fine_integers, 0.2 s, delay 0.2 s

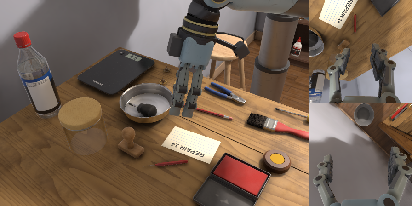R 515 -241 139, 0 0 -100, 0 100 0, 104. L 518 576 168, 29 20 -94, 1 98 21, 45. Camera 601 1029 563, -6 -76 -64, -99 13 -6
51546,-24088,13859,-1,-31411,6,10398,51752,57608,16758,651,28341,2973,4468

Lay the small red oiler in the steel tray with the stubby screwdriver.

51540,-24094,9728,1,-31414,4,10400,51765,57566,12703,648,28344,2968,4469
